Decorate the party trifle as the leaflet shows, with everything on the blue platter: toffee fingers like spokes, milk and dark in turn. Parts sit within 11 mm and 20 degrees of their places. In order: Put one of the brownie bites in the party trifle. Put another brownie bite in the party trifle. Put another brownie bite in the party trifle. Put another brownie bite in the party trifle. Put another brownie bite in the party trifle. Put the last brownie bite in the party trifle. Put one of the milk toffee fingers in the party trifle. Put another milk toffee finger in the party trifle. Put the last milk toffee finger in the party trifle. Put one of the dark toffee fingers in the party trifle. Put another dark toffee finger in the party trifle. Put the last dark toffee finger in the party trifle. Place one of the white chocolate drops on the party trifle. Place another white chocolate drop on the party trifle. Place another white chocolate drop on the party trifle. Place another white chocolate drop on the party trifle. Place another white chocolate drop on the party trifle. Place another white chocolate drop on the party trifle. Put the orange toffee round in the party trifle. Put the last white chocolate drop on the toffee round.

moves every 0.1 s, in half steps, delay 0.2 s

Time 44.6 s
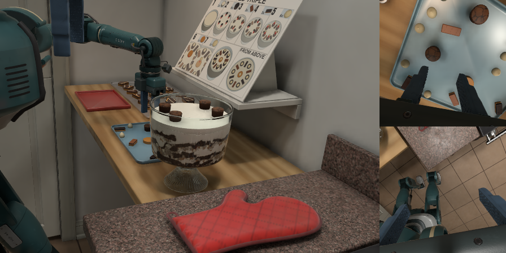C521 R457526396500600501510501401110e421507339 L472608554500600500564499424046e406545591

L500504504
hold
hold
hold
L501518498
L501536498
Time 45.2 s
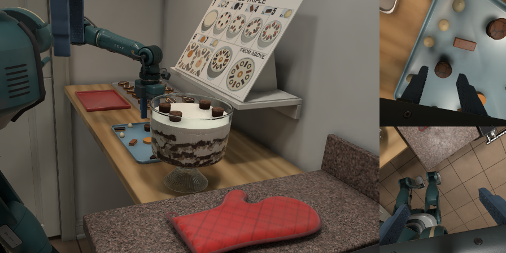C521 R457526396500600500510500401110e421507339 L472612558500600500565499424046e405546592

L498538499
L500526500498498499497
L500516500
L500508500500500500500
L500504500500500500497
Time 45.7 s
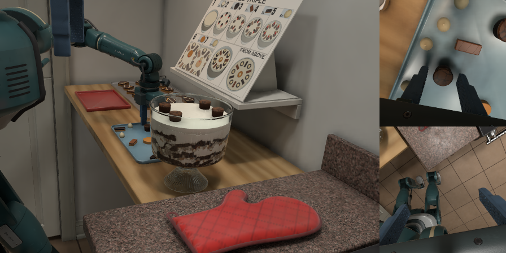C521 R457526396500600500510500401110e421507339 L472619558501600499566499424043e406548591

L500502500500500500500
L500500500500500500497
hold
L500500500500500500497
hold
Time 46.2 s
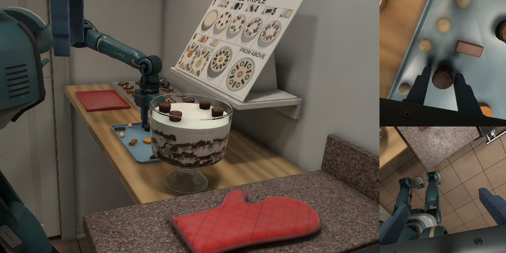C521 R457526396500600500510500401110e421507339 L472620558501600499565499424037e406548591

L500500500500500500497
hold
L500500500500500500497
hold
L500500500500500500497
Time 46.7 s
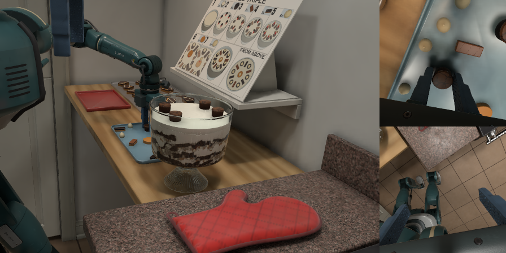C521 R457526396500600500510500401110e421507339 L472620558501600499565499424029e406548591

hold
L500500500500500500497
hold
L500500500500500500497
hold
L500500500500500500497
L500498500500500500496
L499492502500500500508
L499484502
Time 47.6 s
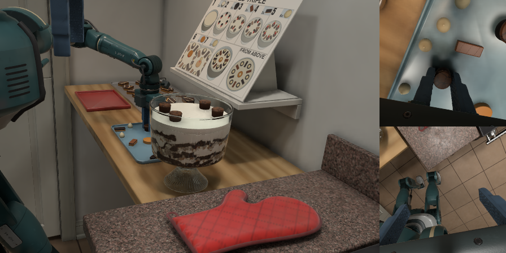C521 R457526396500600500510500401110e421507339 L472620558501600499565499424025e406548591

L500470500
L501456496
Re498500499 L507442481500496500500e510480497
L512430464500490500500
L519420445500484500500
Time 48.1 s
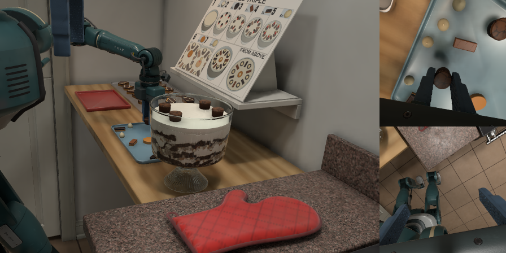C521 R457526396500600500510500401110e421507339 L473611557501600499566499425025e405545591

L521418435499480502500
L524418428499476502500
L527420425499474502500
L528426423500472500500
L529430421500470500500e563462460
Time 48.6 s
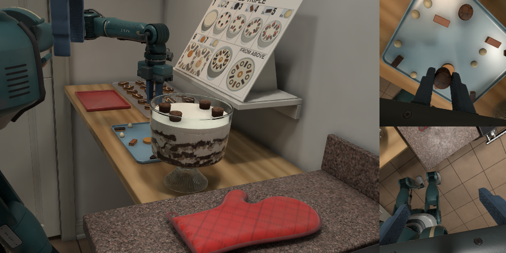C521 R457526396500600500510500401110e421507339 L479589539500600499579499439025e419539586

L528432417500468500500e564456452
L529436415500468500500e562456447
L532440412500468500500
L532446412500470500500
L535452406498470499500
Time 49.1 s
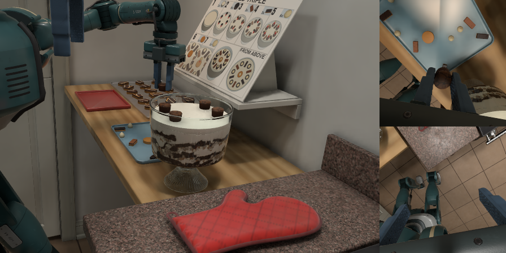C521 R457526396500600500510500401110e421507339 L486571517500600500594500465025e436528573

L535460406498472499500
L532476412500476500500
L530492419500480500500
L522512438499486497500
L518528455499490497500
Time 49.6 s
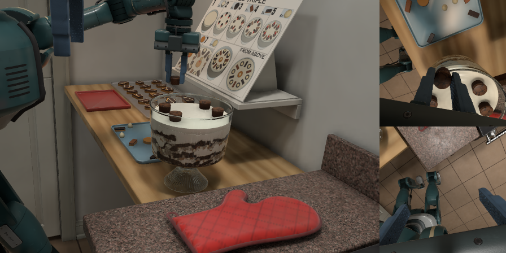C521 R457526396500600500510500401110e421507339 L495562493499600500599501488025e450521553

L509540478e510510485
L503544493e505512498
L500538500
L499528502
L500516500
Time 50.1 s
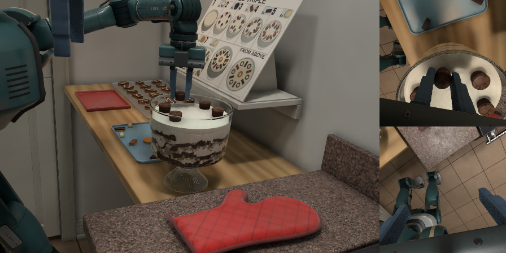C521 R457526396500600500510500401110e421507339 L497572487500600499600500492025e453524549

L500508500
hold
hold
hold
L500500500500500500511
hold
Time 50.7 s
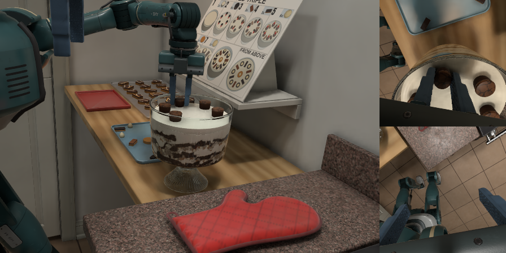C521 R457526396500600500510500401110e421507339 L497574487500600499600500492025e453525549

hold
hold
L500496500
L499488502
L497476501
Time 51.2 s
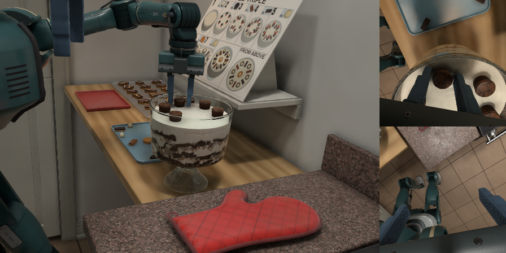C521 R457526396500600500510500401110e421507339 L497574487500600499600500492036e453525549

L499462502
L498458510502502501500
L494462532504506501500
L491476557506510500505
L486488574509512499500
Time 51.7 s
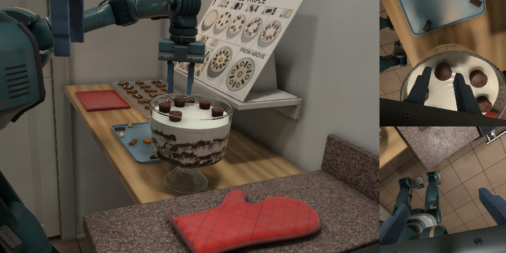C521 R457526396500600501510501401110e421507339 L497565490500600500600500490036e452521550

L485506582510514497500
L485526588512518498500
L486544591514522497500
L488558590514524497500e460522557
L489568588515524495500
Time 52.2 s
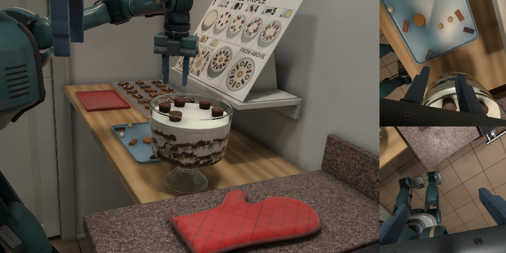C521 R457526396500600501510501401110e421507339 L493569512503599510597499475041e443524564

L491574583515524495500
L495580580515526495500
L500582577515526495500
L502584576514524492500
L506582573512524492500
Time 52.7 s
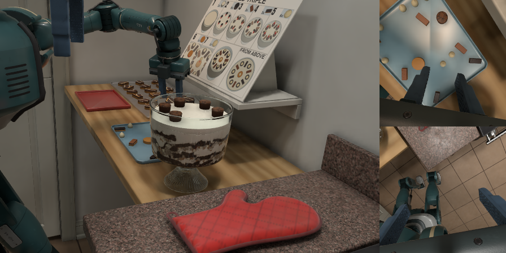C521 R457526396500600501510501401110e421507339 L491589534511597521588500453041e432533577

L512576573511522494500
L518568569509520493500
L524556565507518494500
L530540561507516494500
L524522542504510495500e495500502
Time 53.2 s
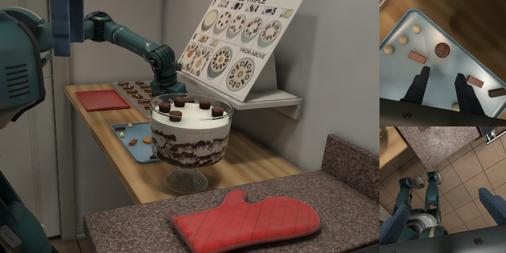C521 R457526396500600501510501401110e421507339 L495608553522594526577500437041e424542584

L512508520e497496501
hold
hold
hold
L504520501
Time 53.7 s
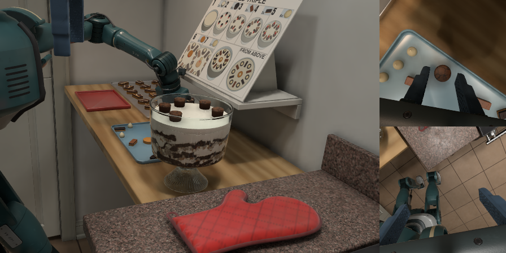C521 R457526396500600500510500401110e421507339 L498611559525593527574499433041e423542585

L505536504
L505538504
L503526503
L502514501
L501508503
